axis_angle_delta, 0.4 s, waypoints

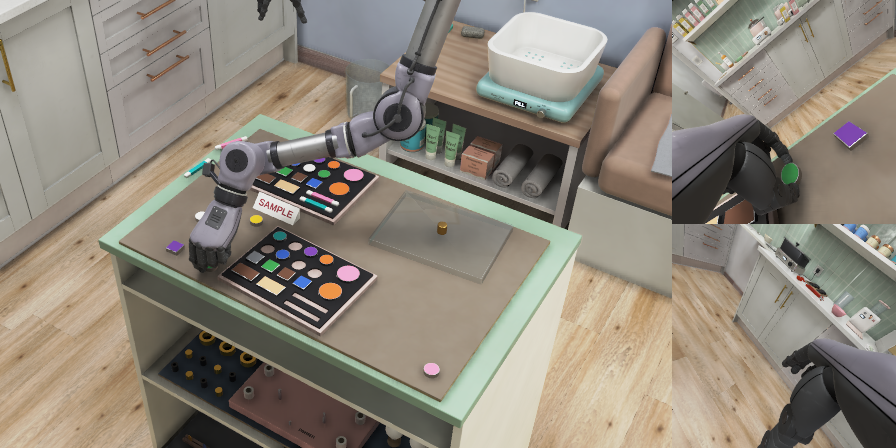R 544 -327 104, 0 0 -100, 100 0 0, 96, tips 15 -12 123, 26 105 124, 5 106 125, -16 106 122, -40 102 103. L 446 563 24, 0 0 -100, -34 -94 0, 13, tips 15 -26 124, 22 -64 125, 5 -44 73, -11 -40 65, -27 -38 59. Base. Camera -82 1749 1222, 17 -74 -65, -97 -23 0

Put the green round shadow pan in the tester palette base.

right position: 0.0 0.0 0.0
left position: -0.5 0.0 1.8; rotation: -0.03 0.00 -1.00 0.5; gripper: 0.0; thumb: 0.1 -0.7 -0.1; index: 0.0 0.7 -0.2; middle: 0.0 0.0 -0.5; ring: 0.0 0.0 -0.5; little: 0.0 0.0 -0.3
base: 0.0 0.0 0.0
